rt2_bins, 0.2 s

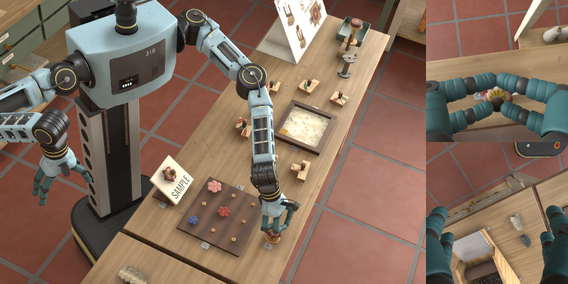R 354 -387 327, 0 0 -100, 0 100 0, 112, tips 19 -66 131, 19 66 131, -19 66 131, -19 -66 131. L 684 154 73, 41 14 -90, 32 -95 0, 0, tips 19 6 109, 19 -7 108, -19 -12 108, -19 12 108. Base. Camera 1248 -692 1508, -50 46 -74, 61 79 8

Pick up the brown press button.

0 128 128 128 128 128 128 0 128 128 128 128 128 128 128 128 128 128 128 128 128 128 128 128 128 128 255 128 128 128 128 128 128 128 128 128 128 128 128 128 128 128
